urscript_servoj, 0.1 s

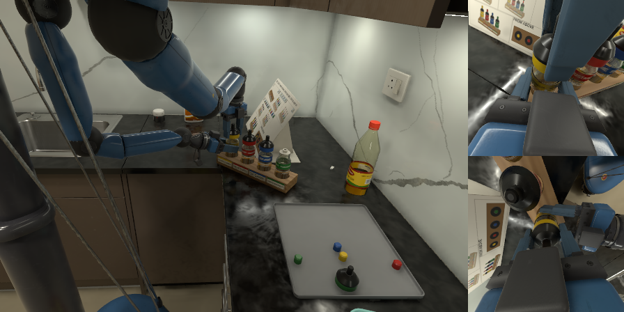R joints -30 49 47 0 -96 126, 615 92 141, 0 0 -100, -99 11 0, 53. L joints -11 -2 88 20 -17 -21, 613 93 81, 90 -27 -34, -29 -96 0, 53. Torso joints 776. Base. Camera -138 -650 616, 63 61 -48, 71 -70 5
servoj([-0.5213, 0.8496, 0.8244, 0.0034, -1.6722, 2.2021]) # right
rq_move(112) # right
servoj([-0.1859, -0.0371, 1.5388, 0.3413, -0.2965, -0.3611]) # left
rq_move(111) # left
set_torso([0.776])
set_base([0.000, 0.000, 0.0000])

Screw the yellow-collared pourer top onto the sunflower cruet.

servoj([-0.5224, 0.8483, 0.8261, 0.0037, -1.6707, 2.2015]) # right
rq_move(85) # right
servoj([-0.1854, -0.0364, 1.5418, 0.3336, -0.3023, -0.3516]) # left
rq_move(138) # left
set_base([0.000, 0.000, -0.0003])
